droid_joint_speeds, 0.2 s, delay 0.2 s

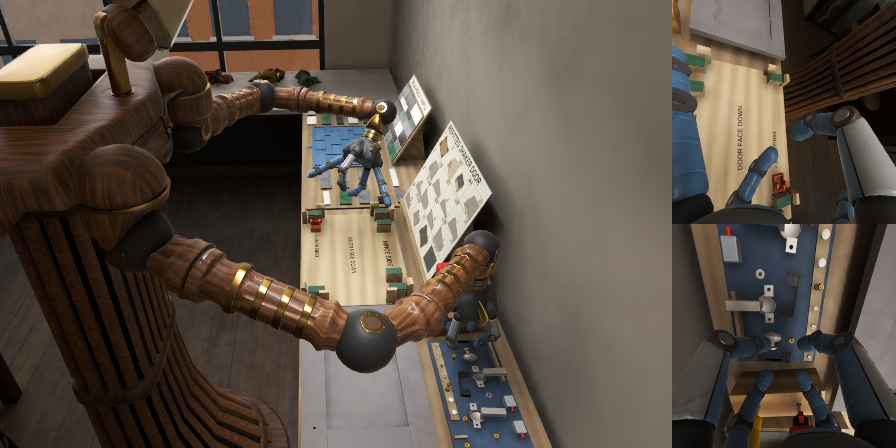R joints 27 74 -89 77 75 -86 -86, 781 -102 98, 0 1 -100, -72 69 1, 57, tips 0 -39 179, 39 1 179, -1 38 179, -38 1 179. L joints 74 80 -92 98 123 -101 78, 511 369 248, -46 -54 -71, -46 -54 71, 31, tips 0 25 163, 146 0 158, 0 -25 163, -146 0 158. Torso joints 402. Base. Camera 408 -1020 1097, 4 82 -57, 100 -5 -1

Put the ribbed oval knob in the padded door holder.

[-0.08, -0.06, -0.01, -0.18, -0.04, 0.06, -0.12, 0.71, 0.000, 0.000, 0.000, 0.000, 0.000, 0.000, 0.000, 0.000, 0.000, 0.000, 0.000, 0.000, 0.00, 0.00, 0.00, 0.00, 0.00, 0.00, 0.00, 0.84, 0.000, 0.000, 0.000, 0.000, 0.000, 0.000, 0.000, 0.000, 0.000, 0.000, 0.000, 0.000, 0.000, 0.000, 0.000, 0.00]
